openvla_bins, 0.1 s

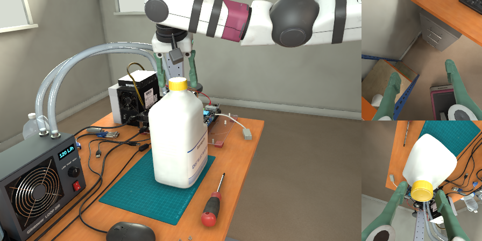R -7 -101 680, 10 72 68, -99 -3 17, 64. L 160 281 -72, -36 90 24, -46 -40 79, 100. Camera 470, -5 -91 -42

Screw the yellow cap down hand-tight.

128 128 128 128 128 128 164 128 128 128 128 128 128 255
